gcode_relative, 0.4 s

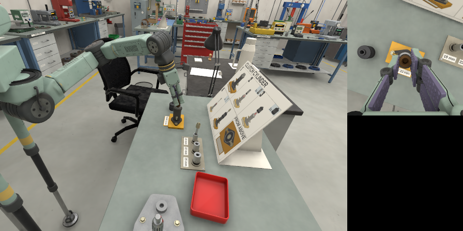R 762 -50 123, 35 -4 -94, -10 -100 0, 20. Camera 479 -664 485, 34 76 -55, 93 -36 6

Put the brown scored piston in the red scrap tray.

G91 G1 X-7.6 Y-42.3 Z24.3 A-0.1 B0.0 C-4.1 S0.0
